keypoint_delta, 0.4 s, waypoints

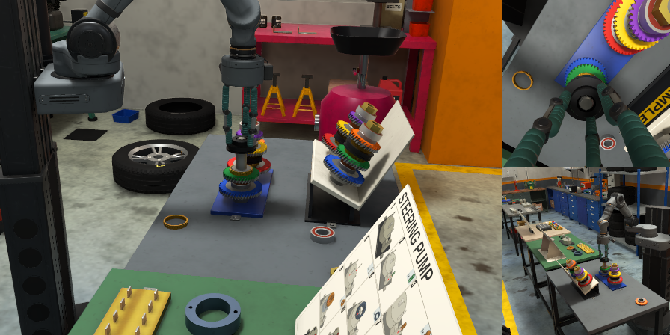R -14 438 1277, 0 100 0, 27 0 96, 47. Base. Camera 583, 1 38 93, 100 -2 0

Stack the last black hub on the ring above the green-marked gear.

R499546501503500507498500491 B500500500
